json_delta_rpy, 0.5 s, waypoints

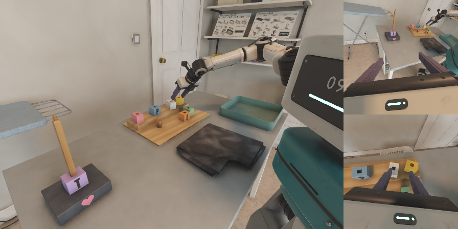R 382 -694 911, 36 -54 -76, -84 -55 0, 62. L 420 324 1052, 29 -82 -50, -80 -49 33, 128. Base. Camera 404 257 1254, 1 -90 -44, -100 -2 2

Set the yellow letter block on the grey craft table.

{"right": {"position": {"x": -26.6, "y": -32.1, "z": -1.0}, "rotation": {"roll": -0.1, "pitch": 0.0, "yaw": -9.0}}, "left": {"position": {"x": 0.0, "y": 0.0, "z": -0.1}}, "base": {"forward": -0.1, "left": 0.0, "turn_left": 0.0}}
